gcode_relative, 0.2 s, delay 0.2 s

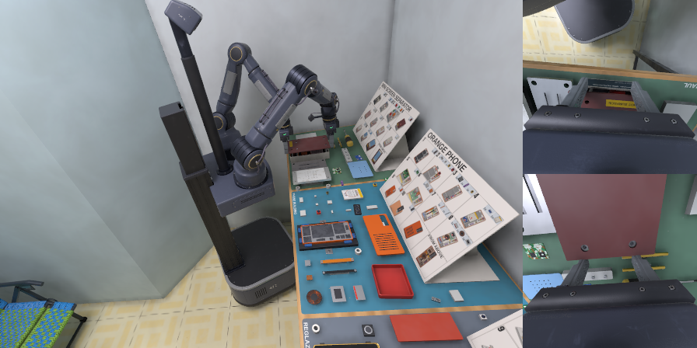R 527 -83 70, 1 -1 -100, 42 91 0, 72. L 318 14 70, -3 0 -100, 42 91 -1, 72. Base. Camera -136 -1088 766, 21 79 -57, 91 -37 -19

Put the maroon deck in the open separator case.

T1 G91 G1 X-0.4 Y0.6 Z0.3 A0.0 B0.0 C0.0 S71.7
T2 G91 G1 X-0.7 Y0.7 Z0.1 A0.0 B0.0 C0.0 S72.0
